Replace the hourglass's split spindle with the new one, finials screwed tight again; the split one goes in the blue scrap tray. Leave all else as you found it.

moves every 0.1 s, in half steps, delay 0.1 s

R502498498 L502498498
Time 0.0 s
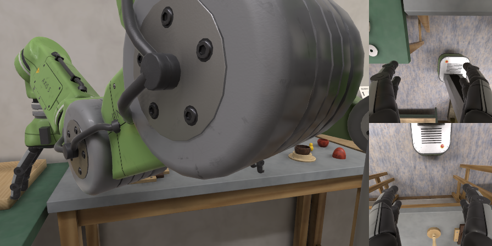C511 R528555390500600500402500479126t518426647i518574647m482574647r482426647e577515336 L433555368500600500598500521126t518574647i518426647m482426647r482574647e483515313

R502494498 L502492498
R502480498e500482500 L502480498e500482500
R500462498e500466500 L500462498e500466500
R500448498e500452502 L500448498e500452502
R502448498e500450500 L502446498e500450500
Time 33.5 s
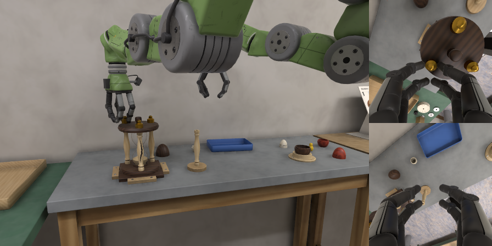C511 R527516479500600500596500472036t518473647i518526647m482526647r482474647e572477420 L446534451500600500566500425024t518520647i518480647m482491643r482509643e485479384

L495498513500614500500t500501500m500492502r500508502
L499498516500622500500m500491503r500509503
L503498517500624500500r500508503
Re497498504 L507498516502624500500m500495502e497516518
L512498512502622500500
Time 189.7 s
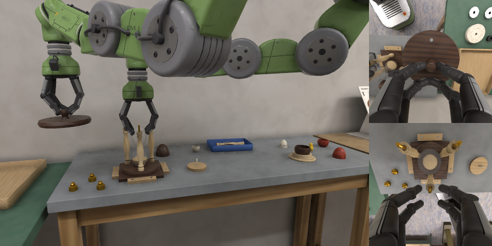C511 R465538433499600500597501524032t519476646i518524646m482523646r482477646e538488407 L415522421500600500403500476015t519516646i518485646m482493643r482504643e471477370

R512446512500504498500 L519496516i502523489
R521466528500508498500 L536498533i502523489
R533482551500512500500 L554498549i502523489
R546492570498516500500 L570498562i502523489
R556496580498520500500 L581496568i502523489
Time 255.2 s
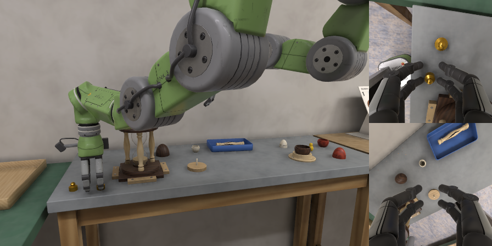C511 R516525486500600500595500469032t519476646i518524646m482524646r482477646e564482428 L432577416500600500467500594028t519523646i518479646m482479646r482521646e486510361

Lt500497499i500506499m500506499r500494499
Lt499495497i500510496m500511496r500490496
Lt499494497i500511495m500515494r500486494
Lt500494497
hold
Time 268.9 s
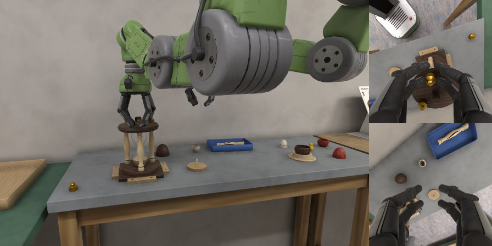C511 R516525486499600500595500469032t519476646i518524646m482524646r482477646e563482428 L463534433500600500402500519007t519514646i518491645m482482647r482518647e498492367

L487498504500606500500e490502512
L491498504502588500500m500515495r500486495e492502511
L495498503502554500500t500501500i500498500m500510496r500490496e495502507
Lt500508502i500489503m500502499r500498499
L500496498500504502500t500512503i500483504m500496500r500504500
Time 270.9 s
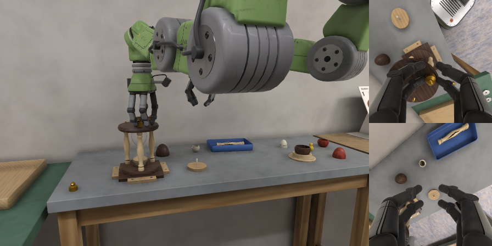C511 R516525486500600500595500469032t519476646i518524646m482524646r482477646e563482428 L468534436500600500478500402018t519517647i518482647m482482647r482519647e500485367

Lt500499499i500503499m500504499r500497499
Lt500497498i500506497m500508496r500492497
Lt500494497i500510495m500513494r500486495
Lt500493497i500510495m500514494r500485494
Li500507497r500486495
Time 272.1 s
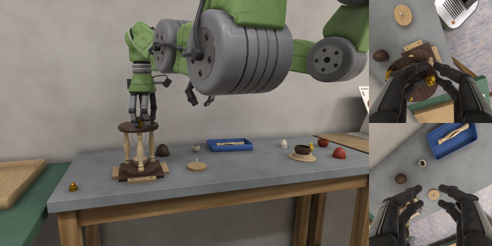C511 R516525486499600500595500469032t519476646i518524646m482524646r482477646e563482428 L468534437500600500481500402007t519512645i518489644m482483647r482518646e500485367

Lr500486495
Li500504498
Li500502499
Lm500514495
Lt500502501i500497501m500509497r500492497
Lt500505502i500493503m500505499r500496499
Li500494502m500506498r500495498
Lt500499500i500501500m500512496r500489497
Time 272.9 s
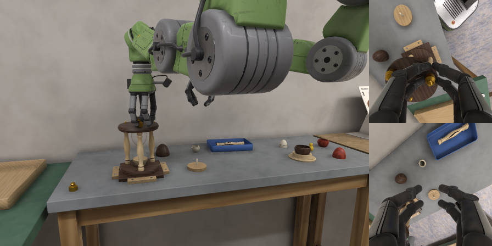C511 R516525486499600500595500469032t519476646i518524646m482524646r482477646e563482428 L468534436500600500481500402002t519510644i518493643m482483647r482517646e500485367

Lt500495498i500507497m500515494r500486495
L499498494502520500500
L498498489502548500500
L496498487500580500500i500502499
L493498484500602500500
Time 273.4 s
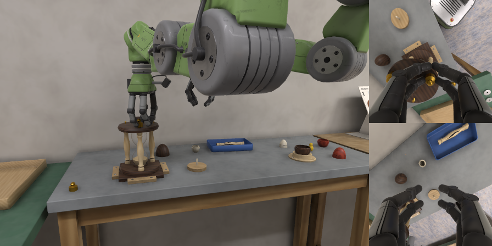C511 R516525486499600499595500469032t519476646i518524646m482524646r482477646e563482428 L468534436500600501466501406000t519509644i518495642m482483646r482517646e500486366

L488498486500616500500
L486498487500622500500t500503501i500496501m500508497r500493497
L483498491500624502500t500505502i500493503m500505499r500496499
L483498495500624502500t500502501i500496501m500508497r500493497
L482498499500622500500t500497499i500503499m500514495r500487495e488508510
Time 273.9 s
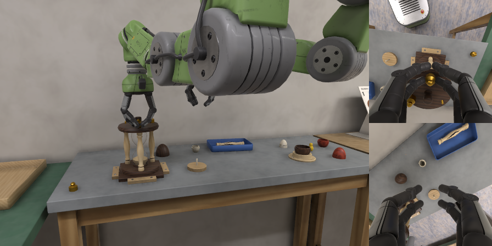C511 R516525486499600500595500469032t519476646i518524646m482524646r482477646e563482428 L465534433500600500402500479002t519511644i518492643m482483647r482518646e499491366

L483500503500620500500t500495498i500507497m500515494r500486495e488498510
L487498506500608500500
L491498506502596502500
Re497502504 L495498505502566500500t500501500i500499500m500512496r500489496e494500509
Lt500507501i500492502m500504498r500496498
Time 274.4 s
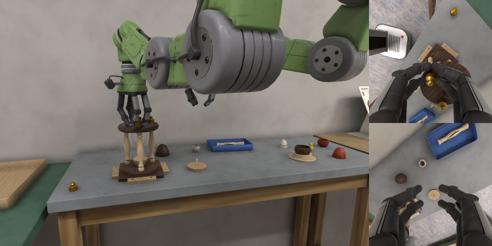C511 R516525486500600500595500469032t519476646i518524646m482524646r482477646e563482428 L460534434500600500430500571000t519509644i518495642m482483646r482517646e496493369

L500496498500506500500t500512503i500485504m500497500r500503500
L503494496t500512503i500485504m500496500r500505501
L505492495500480502500m500495500r500505501
L508492491500450500500m500497500
L510494490500418500500r500501500
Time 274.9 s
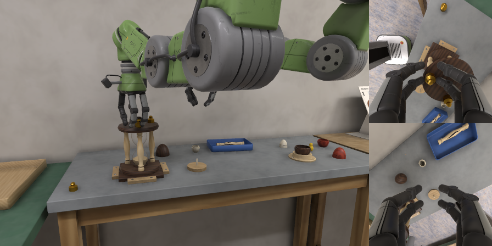C511 R516525486499600500595500469032t519476646i518524646m482524646r482477646e563483428 L460533434500600500436500577025t519521647i518480646m482479647r482521647e496492369

L514496490500396500500
L518500491500384500500
L521500496500378500500
L520498500500376500500
L520498504500376500500e506490503
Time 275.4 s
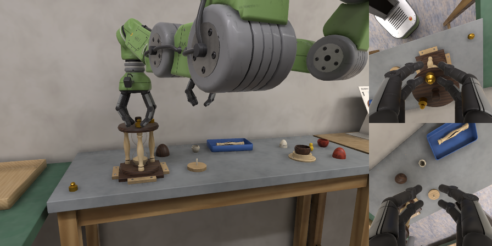C511 R516525486500600499595500469032t519476646i518524646m482524646r482477646e563483428 L464533433500600500400500497027t519522647i518479647m482478646r482522647e499486365

L517500507500378498500e503500507
L514502511500382498500t500498500i500501500m500501500r500498500e500500510
L510502512500392500500t500494500i500505500m500506500r500495500e500498512
L508504510500404500500m500505500r500495500e500500512
L505504505500434500500t500494500i500505500m500505500r500495500
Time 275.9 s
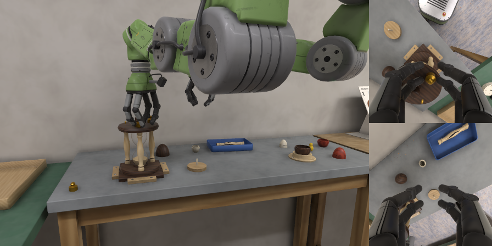C511 R516525486499600500595500469032t519476646i518524646m482524646r482477646e563483428 L468533435500600500453500412024t519520647i518480647m482479647r482521647e500485366

L502502500502470500500t500495500i500505500m500501500r500499500
L502500498t500498499i500503499m500504499r500496499
Lt500496498i500507497m500509497r500491497
L501500494500522500500t500494497i500510496m500514495r500486495
L498500491500550500500t500493497i500511495m500515494r500485494
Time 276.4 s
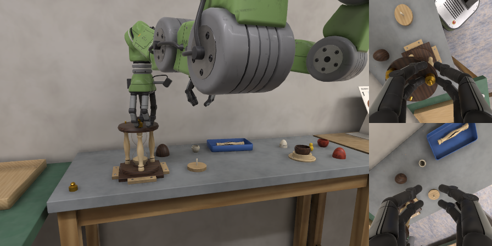C511 R516525486499600500595500469032t519476646i518524646m482524646r482477646e563483428 L468534436500600500481500402010t519513646i518487646m482481647r482518647e500485367

L494500487500580500500i500507497r500485494
L493498484500602500500m500514495
L489498484500616500500t500503501i500496502m500508498r500492497
L486498487500622500500t500505502i500493503m500504499r500495499
L483498491500624502500i500494502m500505498r500495498
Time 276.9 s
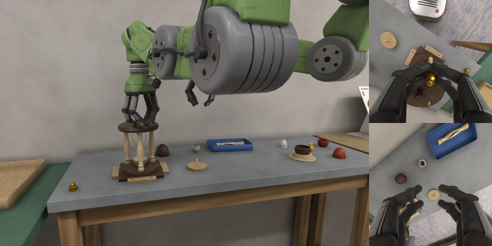C511 R516525486499600500595500469032t519476646i518524646m482524646r482477646e563483428 L466534434500600501421501439000t519508644i518494643m482482646r482517646e500489365

L483498495500624502500t500499499i500501499m500511496r500489496
L484500499500624500500t500494497i500508496m500515494r500485494
L483500503500620500500i500508497m500514495e487506514
L487498506500610502500t500497499i500505498e490500512
L491498506500596502500e492496511
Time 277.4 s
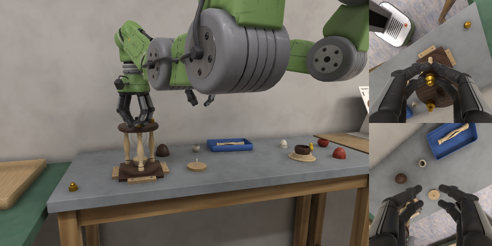C511 R516525486499600500595500469032t519476646i518524646m482524646r482477646e563483428 L462534433501600500410500543000t519508643i518494642m482483646r482517646e497493367

L495498505500564500500t500501500i500499500m500511496r500489496
L498498500502528500500t500507502i500492503m500504499r500496499
L500496498t500512503i500486504m500497500r500503500
L503494496t500512503i500485504m500496501r500505501
L503492494500480500500m500495500r500505500
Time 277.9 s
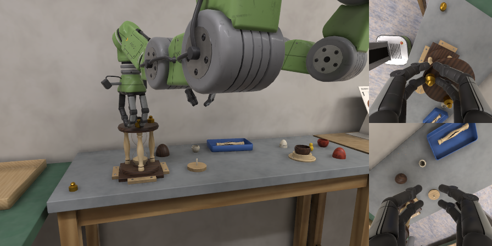C511 R516525486499600500595500469032t519476646i518524646m482524646r482477646e563483428 L460534435500600500440500580009t519514645i518488644m482482646r482518646e496493369

L507492493500450500500m500497500r500503500
L512494492500420500500m500499500r500501500
L516498491500398500500
L518498491500384500500
L520498494500378500500
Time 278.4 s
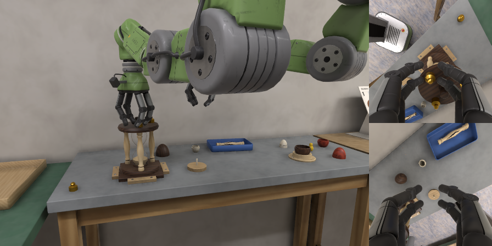C511 R516525486500600499595500469032t519476646i518524646m482524646r482477646e563483428 L462533433500600500408500540027t519522647i518478647m482478647r482522647e497489367

L520498500500376498500
L520500504500376498500e504486503
L517500507500378498500e502496509
L514502511500380500500t500499500i500501500m500501500r500499500e500500510
L510502510500390500500t500495500i500505500m500505500r500495500e500498512
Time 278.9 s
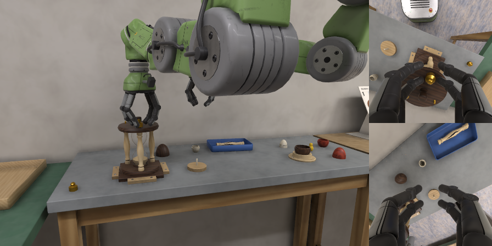C511 R516525486500600499595500469032t519476646i518524646m482524646r482477646e563483428 L467533434500600500423500437027t519522647i518478647m482478647r482522647e500485365

L508504510500404500500e498500512
L505504507500436500500t500495500i500505500m500505500r500495500e498500510
L502502502500470500500t500495500i500505500m500501500r500499500
Lt500499499i500502499m500502499r500497499
Lt500496498i500506497m500508497r500492497
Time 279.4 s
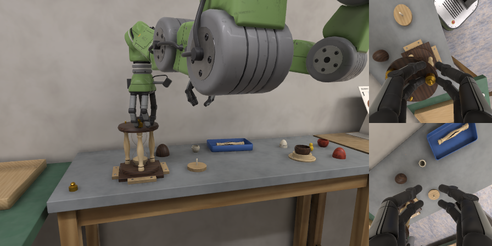C511 R516525486499600500595500469032t519476646i518524646m482524646r482477646e563483428 L468534437500600500481500402015t519515647i518484647m482482647r482519647e500484367

Lt500494497i500510496m500513495r500487495
Lt500492497i500511496m500515495r500485495
Li500508497r500486495
L503498496t500498499m500514495r500486495
L503498496500502500500t499500500i500501500m500512496r500488496
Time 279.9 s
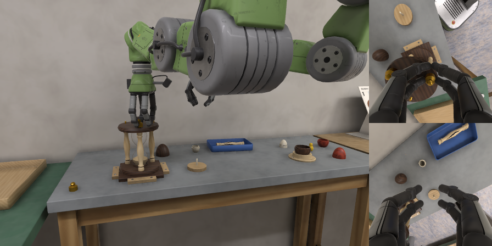C511 R516525486500600500595500469032t519476646i518524646m482524646r482477646e563483428 L468534437500600500481500402000t519508644i518494643m482483646r482517646e500484367

L501498494500522500500t500505502i500493503m500504499r500496499
L500498490500550500500m500505499r500495499
L496500487502580500500t500501500i500499500m500510496r500489496
L493500484500602500500t500495498i500507497m500515494r500485494
L489500484500616500500
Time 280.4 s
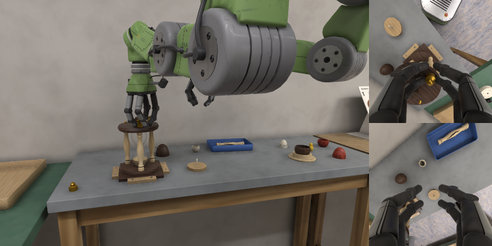C511 R516525486499600500595500469032t519476646i518524646m482524646r482477646e563483428 L467534435500600500443500418005t518511645i518490644m482483646r482517646e500486366

L486500487500622500500m500514495
L483498491500624500500i500502499r500486495
L483498495500624500500t500503501i500496501m500508497r500492497
L482498499500622502500t500505502i500493503m500504499r500496499
L483498503500618502500i500494502m500505498r500495498e487508514
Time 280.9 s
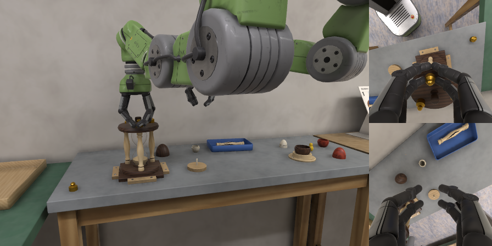C511 R516525486499600500595500469032t519476646i518524646m482524646r482477646e563483428 L463534433501600500401501512000t518509644i518493643m482483646r482517646e498492366

L487498506500610502500t500499499i500501499m500511496r500489496e490498512
L491498506500596500500t500495498i500508497m500515495r500486495e490496510
Re497498504 L493498503500566500500t500497499i500505498m500512496r500488496e492504509
L498498500t500505501i500495501m500504498r500496498
Lt500512503i500486504m500497500r500503500
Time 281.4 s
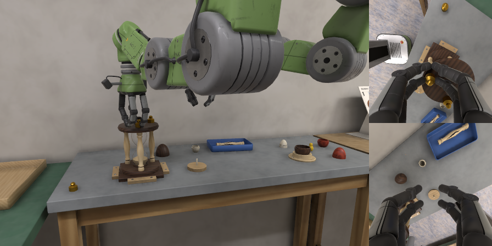C511 R516525486500600500595500469032t519476646i518524646m482524646r482477646e563483428 L460534435500600500439500579000t518509644i518494643m482483646r482517646e496493369

L503494496t500512502i500485503m500496500r500505500
L503492494502480500500m500495501r500505501
L507492493502452500500i500495501
L512496490500420500500m500499500r500501500
L514496488500396500500
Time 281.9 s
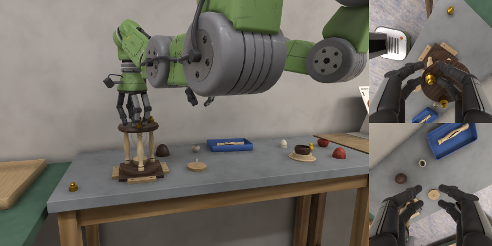C511 R516525486500600500595500469032t519476646i518524646m482524646r482477646e563483428 L461533434500600501423500564027t518522646i518479646m482478647r482522647e496492368

L518498491500384500500
L521498496500380500500
L520498500500376498500
Re497498504 L518498503500376498500e506484503
L517500507500378500500e502490509
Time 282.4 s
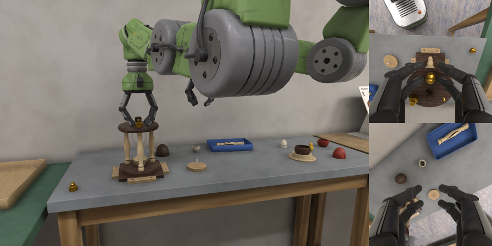C511 R516525486500600499595500469032t519476646i518524646m482524646r482477646e563483428 L465533433500600501406500465027t518522646i518478647m482478646r482522646e499486365

L514502511500382500500i500501500m500501500e502498513
L510504510500390498500t500494500i500505500m500505500r500496500e500496512
L508506510500404498500t500491500e498500512
L505502507500434500500t500496500i500505500m500505500r500496500e498502510
L502502500500470500500t500496500i500505500m500501500r500496500
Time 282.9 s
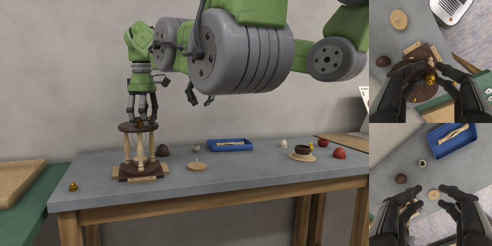C511 R516525486500600500595500469032t519476646i518524646m482524646r482477646e563482428 L468534436500600500475500403017t518515646i518482647m482481647r482519646e500484367

Lt500499500i500502499m500503499r500498499
Lt500496498i500506497m500508497r500493497
L501500494500522500500t500493497i500510495m500514495r500488495
L500500492500550500500t500493497i500511495m500515494r500486495
L496498487500580500500i500508497r500487496
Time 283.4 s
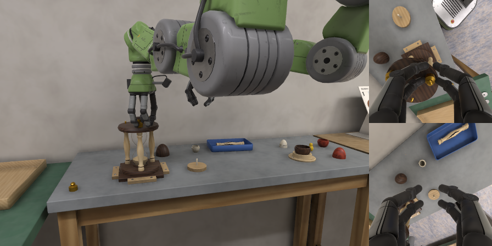C511 R516525486499600500595500469032t519476646i518524646m482524646r482477646e563483428 L468534436500600500472500404003t518510644i518491643m482482646r482517646e500485367

L493498484500604500500m500514495
L489498484502616500500t500499500i500501500m500513496r500488496
L484498487502622500500t500505502i500493503m500504499r500497499
L483498491500624500500
L483498495500624502500t500502500i500497501m500508497r500493498
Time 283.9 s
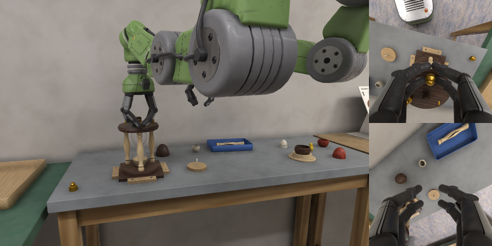C511 R516525486499600500595500469032t519476646i518524646m482524646r482477646e563483428 L465534433500600501405501469002t518510645i518492643m482482647r482518646e499490366

L482500499500622502500t500496498i500506498m500513495r500488496e488508510
Re497496504 L483500503500618502500t500494498i500508497m500514495r500487496e488504512
Re498494502 L487498506500610500500r500487495e489500514
L491498506500596500500
L493500505500566500500t500501500i500500499m500511496r500490497
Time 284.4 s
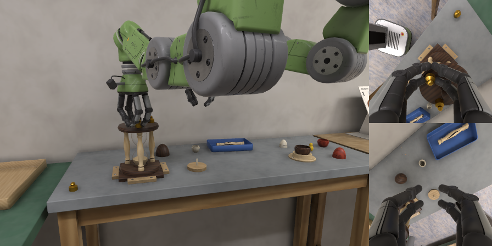C511 R516525486499600499595500469032t519476646i518524646m482524646r482477646e564482428 L461534434500600500425500566000t518508644i518494643m482483646r482517646e496493368

Lt500507502i500493502m500504499r500497499
L500496498502506500500t500513502i500486503m500497500r500503500
L503494496t500512503i500485504m500496501r500505501
L503494494500480500500m500495500r500505500
L508494491500450500500m500497500
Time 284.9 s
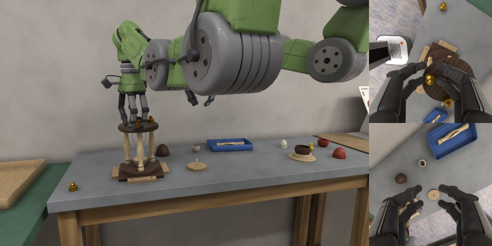C511 R516525486499600500595500469032t519476646i518524646m482524646r482477646e564482428 L460534435500600500439500579022t518520646i518482646m482480647r482520646e495493369

L512494490500418500500t500501500m500499500r500501500
L516496491500396500500
L518498493500384500500
L519498496500378500500
L520498500500376500500
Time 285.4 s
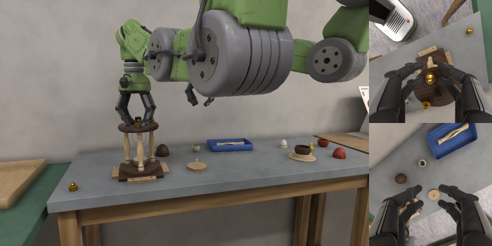C511 R516525486500600499595500469032t519476646i518524646m482524646r482477646e564482428 L463533433500600501400500508027t518522647i518479647m482478647r482522646e498489366

L520498502500376500500e506480501
L517500507500378500500e503490507
L514502511500382498500t500499500i500501500m500501500e500496510
L510504510500392498500t500495500i500505500m500505500r500496500e498496512
L508504510500404500500e498500512
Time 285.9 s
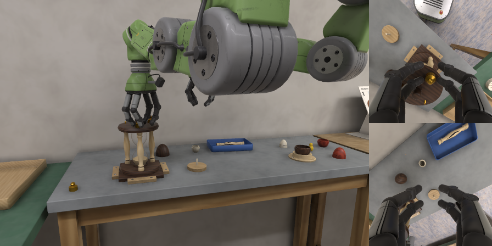C511 R516525486499600500595500469032t519476646i518524646m482524646r482477646e564482428 L468534435500600500446500416026t518521647i518479647m482479647r482522646e500485366

L505502507500434500500t500495500i500505500m500505500r500496500e498502510
L502502500t500495500i500505500m500501500r500495500
L500500498t500498499i500502499m500503499r500498499
Lt500496498i500506497m500508497r500493497
Lt500494497i500510496m500514495r500488496
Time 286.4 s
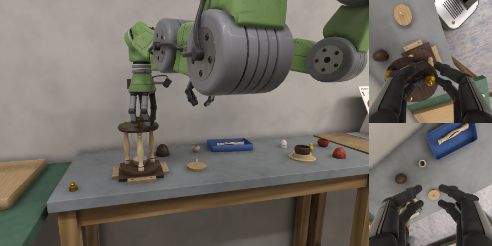C511 R516525486499600500595500469032t519476646i518524646m482524646r482477646e564482428 L468534436500600500481500402012t518514646i518486646m482481647r482518647e500485367

Lt500493497i500511495m500515494r500487495
Li500508497
Lt500498499
Lt500501500i500500501m500512496r500489496
Lt500505502i500493503m500505499r500497499
Lt500504502i500494503r500496499
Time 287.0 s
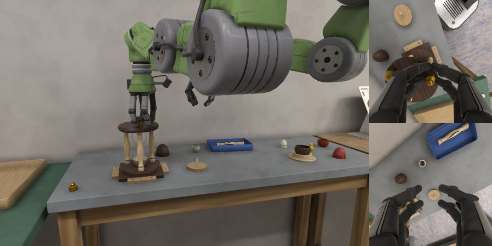C511 R516525486499600500595500469032t519476646i518524646m482524646r482477646e564482428 L468534437500600500481500402000t518509643i518495642m482483646r482517646e500485367

Lt500499500i500500499m500511496r500490497
Lt500495498i500507497m500515494r500486495
hold
Li500504499
L501498496500510500500i500502499m500514495
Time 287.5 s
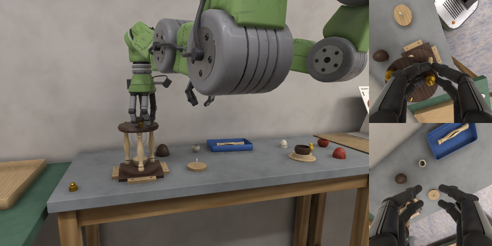C511 R516525486499600500595500469032t519476646i518524646m482524646r482477646e564482428 L468534437500600500481500402000t518508644i518495642m482483646r482517646e500485367

L500498492500536500500t500504501i500495502m500507498r500494498
L496498487500568500500t500505502i500493503m500505499r500497499
L493498484500594500500t500504501i500494502m500506498r500495498
L491498484500612500500t500498500i500502499m500512496r500490497
L487500485500620500500t500494498i500508496m500515494r500486495
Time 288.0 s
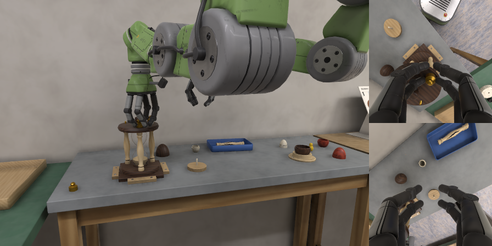C511 R516525486499600499595500469032t519476646i518524646m482524646r482477646e564482428 L467534435500600500442500419007t518512645i518489645m482482647r482518646e500487366

L484500489500622500500
L483498493500624500500i500504498
L482498497500624500500t500500499i500500501m500512495r500489496
L484498501502620500500t500505502i500493503m500504499r500497499e488508512
L485498503502614500500e490500510
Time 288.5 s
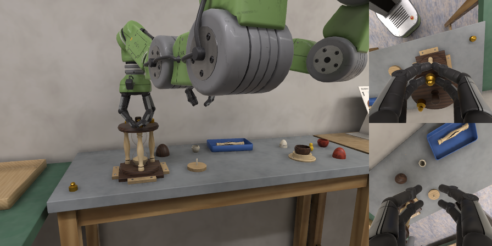C511 R516525486499600500595500469032t519476646i518524646m482524646r482477646e564482428 L463534433501600500401501514000t518508644i518494642m482483646r482517646e498493367

L489498506500602502500t500502501i500498501m500509497r500493498e490498510
L493498507500580502500i500501499
L497498504500544500500t500502500i500498500m500505498r500496499
Lt500508501i500491502m500499500r500501500
L501496496t500510502i500488503m500496500r500504501
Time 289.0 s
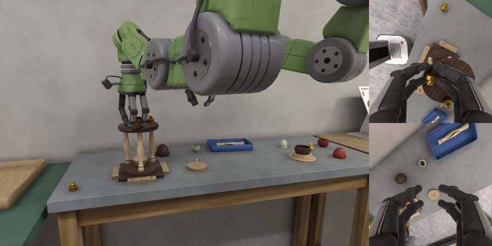C511 R516525486499600500595500469032t519476646i518524646m482524646r482477646e564482428 L460534435500600500439501580005t518512645i518490644m482482646r482518646e496493369

L503492494502488500500m500496500
L505492493502462500500m500496500r500503501
L510494492500432500500t500501500m500498500r500501500
L514496490500406500500
L518498491500388500500m500501500
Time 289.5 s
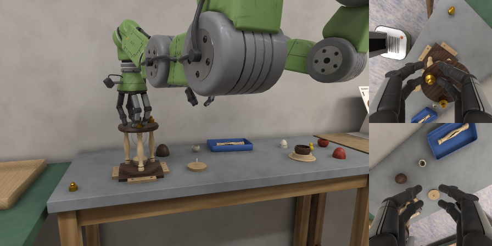C511 R516525486500600500595500469032t519476646i518524646m482524646r482477646e564482428 L461533434500600500422500562027t518522647i518479647m482478647r482522647e496491368

L520498494500380500500
L519498497498376500500
L520500502498376500500e506478501
L517500505500378500500e505490505
L517500509502380500500e503496507
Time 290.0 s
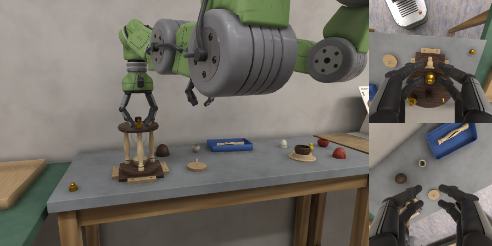C511 R516525486500600500595500469032t519476646i518524646m482524646r482477646e564482428 L465533433500600500407500463027t518522647i518479647m482478647r482522647e499485365

L512502510500386498500t500495500i500505500m500504500r500495500e500498510
L508504512500398498500m500505500e498496512
L506504509500420500500t500495500i500506500m500505500r500495500e498500512
L504502503500456500500t500495500i500506500m500505500
L502502498t500498499i500504498m500504498r500495498
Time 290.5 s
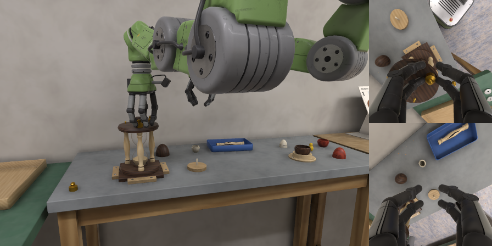C511 R516525486499600500595500469032t519476646i518524646m482524646r482477646e564482428 L468534436500600500475500403018t518517647i518483647m482482647r482519647e500484367

Lt500496498i500507497m500509497r500490497
L501500496500512500500t500493497i500511495m500514495r500485495
L500498492500538500500t500493497i500510496m500515495r500485494
L496498487502568500500
L493500484502594500500i500503499
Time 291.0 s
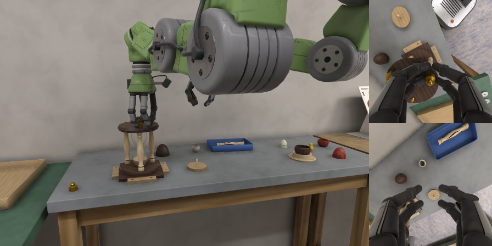C511 R516525486499600500595500469032t519476646i518524646m482524646r482477646e564482428 L468534436500600500470500405000t518509644i518494643m482483646r482517647e500485367

L491500484500610500500t500504502i500495502m500507498r500493498
L486498487500620500500t500505502i500493503m500504499r500496499
L483498491500624500500i500494502m500506498r500494498
L483500495500624502500t500498499i500502499m500511496r500489496
L484500497500622502500t500494497i500508496m500515494r500485494
